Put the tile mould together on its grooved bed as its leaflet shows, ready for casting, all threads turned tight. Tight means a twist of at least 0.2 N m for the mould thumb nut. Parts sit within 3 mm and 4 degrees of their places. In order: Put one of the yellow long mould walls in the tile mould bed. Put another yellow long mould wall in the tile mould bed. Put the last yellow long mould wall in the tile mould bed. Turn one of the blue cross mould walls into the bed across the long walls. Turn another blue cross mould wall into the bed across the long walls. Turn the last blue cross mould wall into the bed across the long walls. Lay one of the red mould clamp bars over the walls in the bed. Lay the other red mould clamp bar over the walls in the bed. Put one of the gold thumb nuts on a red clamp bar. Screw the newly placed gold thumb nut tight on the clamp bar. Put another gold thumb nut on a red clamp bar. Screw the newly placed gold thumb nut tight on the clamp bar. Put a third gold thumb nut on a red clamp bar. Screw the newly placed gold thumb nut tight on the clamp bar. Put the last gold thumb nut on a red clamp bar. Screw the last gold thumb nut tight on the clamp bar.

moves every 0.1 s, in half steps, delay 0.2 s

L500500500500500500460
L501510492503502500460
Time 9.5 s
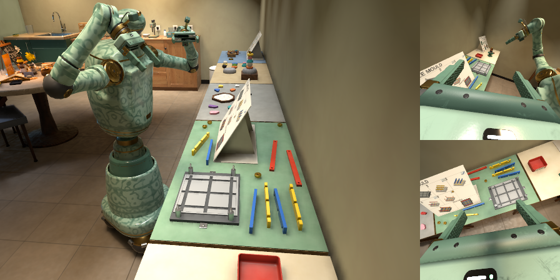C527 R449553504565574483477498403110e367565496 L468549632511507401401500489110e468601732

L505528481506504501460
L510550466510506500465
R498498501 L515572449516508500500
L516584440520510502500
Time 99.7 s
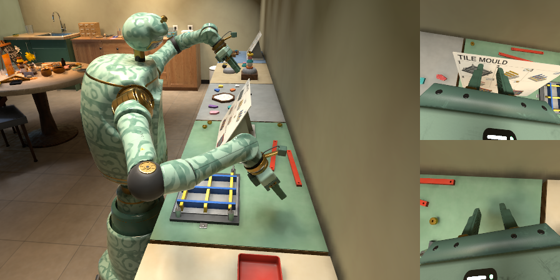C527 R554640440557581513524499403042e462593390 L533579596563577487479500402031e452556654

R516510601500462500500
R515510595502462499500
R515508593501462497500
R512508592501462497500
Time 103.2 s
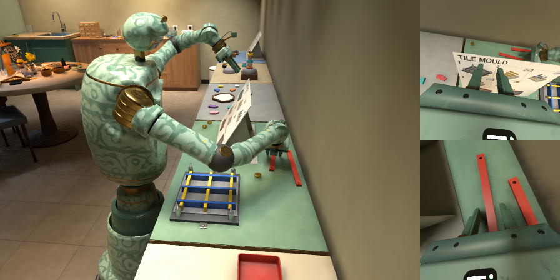C527 R569659531515579559597500476042e506614451 L533579596563577487479500402031e452556654

hold
R498500501500500500460
R498500501500500500460
R498502501500500500472
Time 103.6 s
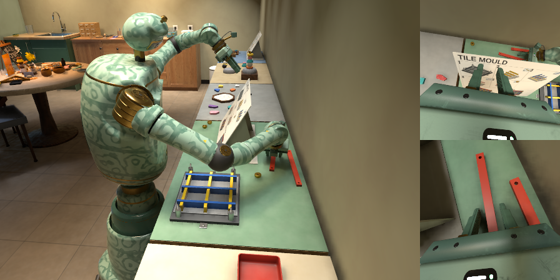C527 R569660532515579559597500476042e506614453 L533579596563577487479500402031e452556654

R500502500
hold
hold
R496484495
R490468485
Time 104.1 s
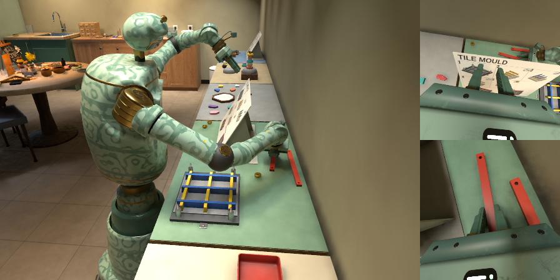C527 R569660532515579559597500476019e506614453 L533579596563577487479500402031e452556654

R475458458
R459460432502498499500e477502419
R451466418502496499500e467504410
R449472413500494500500
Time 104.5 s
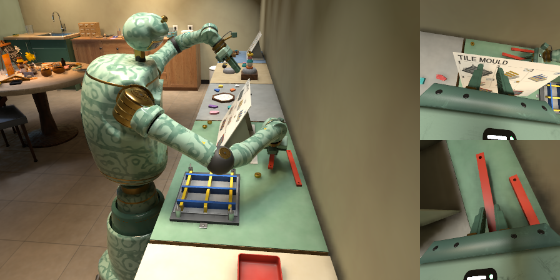C527 R565654526515579559597499475019e505613446 L533579596563577487479500402031e452556654

R446478411501494502500
R444480412501494502500
R442480411500492500500
R440482412500492500500
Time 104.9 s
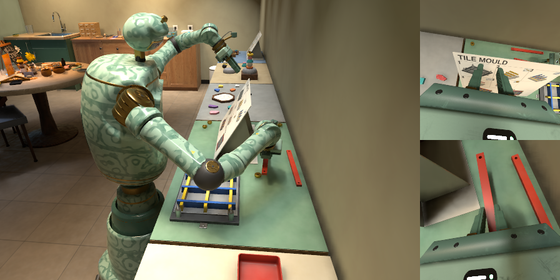C527 R554648507514579560598499479019e497612425 L533579596563577487479500402031e452556654

R437482415501494502500
R436482418501494502500
R434484418501494502500
R432484419500494500500
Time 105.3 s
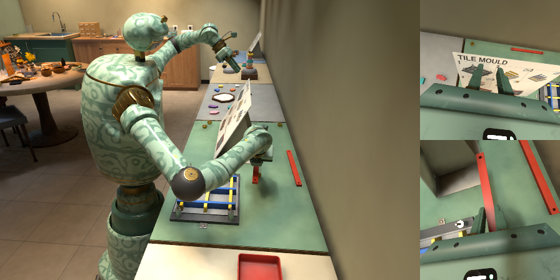C527 R541644488511579561599499483019e484608407 L533579596563577487479500402031e452556654

R432484419500492500500
R435488420
R441492424501496502500
R448498432500496500500
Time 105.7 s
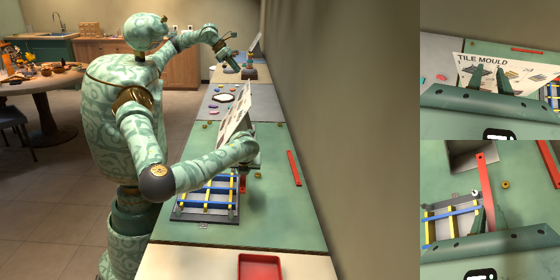C527 R526641470508579561599499488019e468596393 L533579596563577487479500402031e452556654

R467510453500496500500
R484518476
R494514490
hold
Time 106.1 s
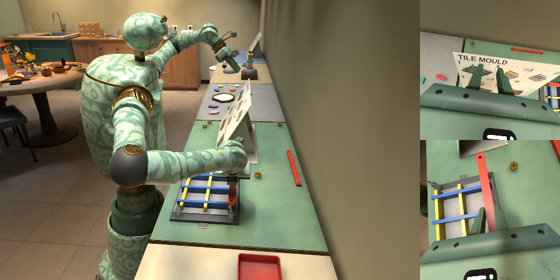C527 R517642458506578562600500490019e455581386 L533579596563577487479500402031e452556654

hold
hold
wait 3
R500500500
R503502501499500503500
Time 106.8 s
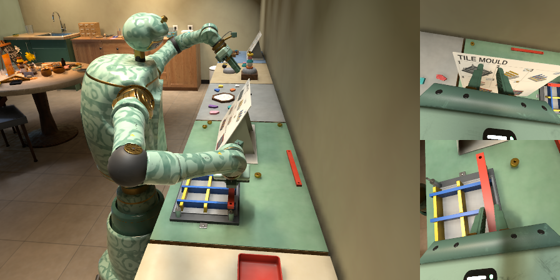C527 R517644457506579561600500490019e455580386 L533579596563577487479500402031e452556654

R503504501
R502506499
R500508500
R498508501
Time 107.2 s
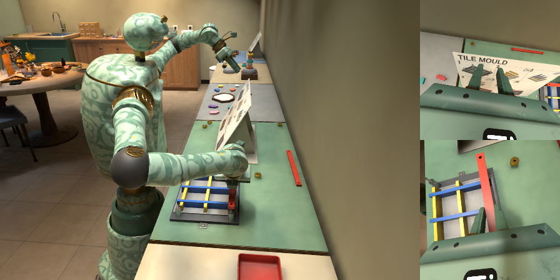C527 R517645457505579561600501490019e455581386 L533579596563577487479500402031e452556654

R500508500
R500508500
R500508500
R500508500
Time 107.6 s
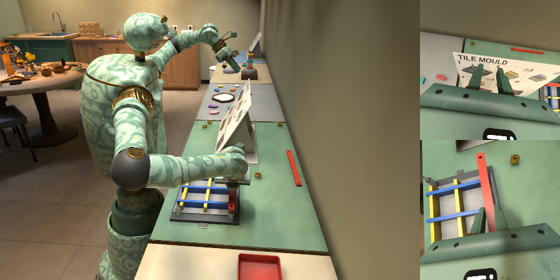C527 R517647457505579561599501490019e456583386 L533579596563577487479500402031e452556654

R500508500
R500508500
R499510498
R500510500
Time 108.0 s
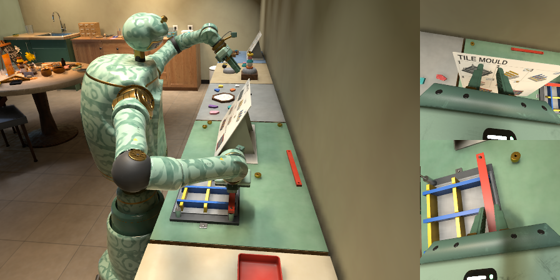C527 R517649457505579561599501490019e456584387 L533579596563577487479500402031e452556654

R500506500
R500498500
hold
hold
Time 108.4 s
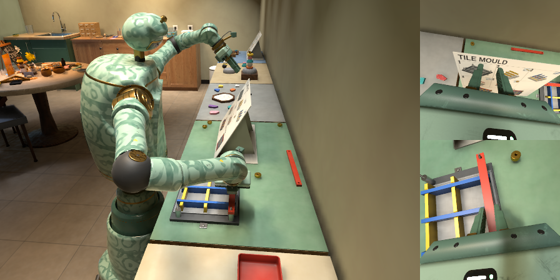C527 R517650457505579561600501490019e456584387 L533579596563577487479500402031e452556654

hold
hold
hold
R500498500500500500521
R500496500
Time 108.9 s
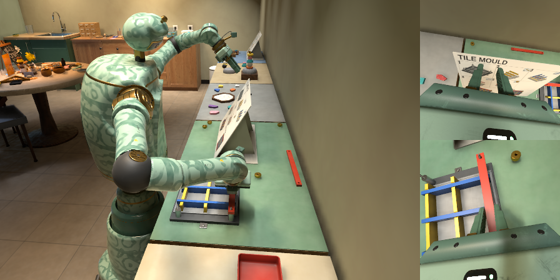C527 R517650457505579561599501490019e456584387 L533579596563577487479500402031e452556654

R500480500
R503462501
R512440508500508500500
R521422515500518500500
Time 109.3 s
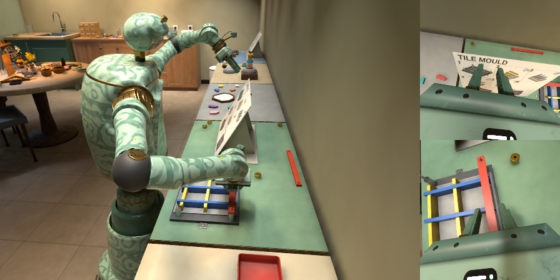C527 R518647457505579561599501490040e456583386 L533579596563577487479500402031e452556654

R526418518500526500500
R530422516502532499500
R530428516502534499500
R529432514502536499500
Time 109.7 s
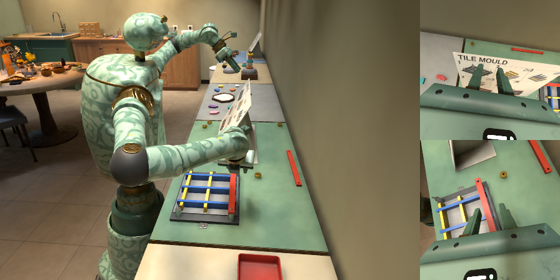C527 R523630461515579559597501475040e456580386 L533579596563577487479500402031e452556654

R529434514502536499500
R529436514502534499500
R529438514501534497500
R529436514501536497500
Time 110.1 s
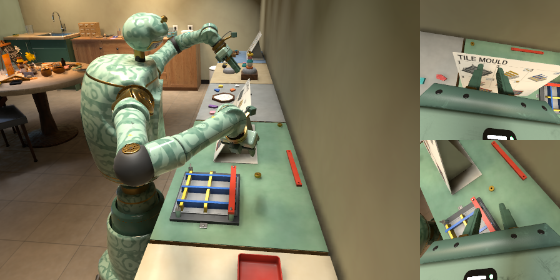C527 R529615464531578554586501450040e458580387 L533579596563577487479500402031e452556654

R529436514502536499500
R529436514502534499500
R531434514499534498500
R531434514499534498500
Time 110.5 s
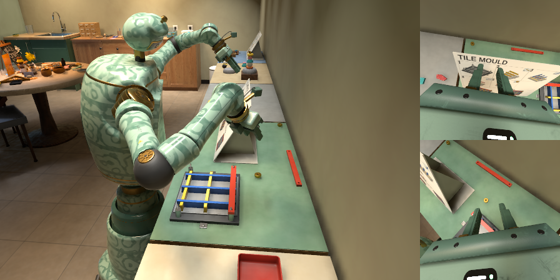C527 R536601467545578544570501428040e467585390 L533579596563577487479501402031e452556654

R529432514501534497500
R527434515501530497500
R521448511500522500500
R516462507500516500500
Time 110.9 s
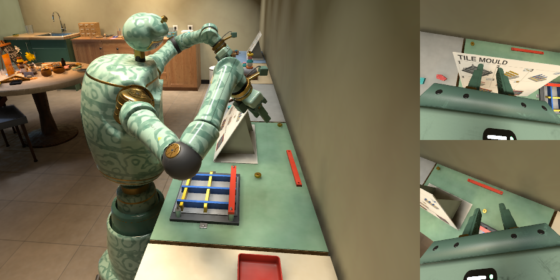C527 R543587470556577532549500413040e482584398 L533579596563577487479501402031e452556654

R508480503
hold
hold
hold
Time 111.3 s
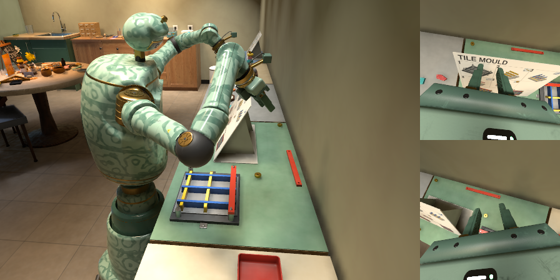C527 R546580471559577526540500409040e490579403 L533579596563577487479500402031e452556654

hold
B500501498
B499502493
B498504485
B497506476
B497509468
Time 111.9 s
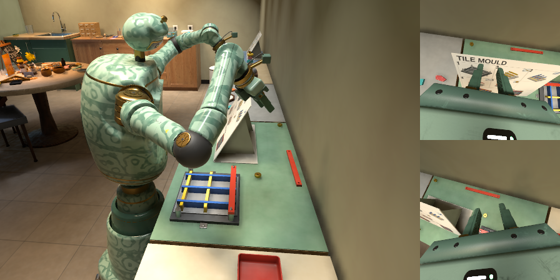C527 R545580470559577525539500408040e488579403 L534579594563577486478500403031e453556654

B496511461
B495513454
B494515447
B494517442
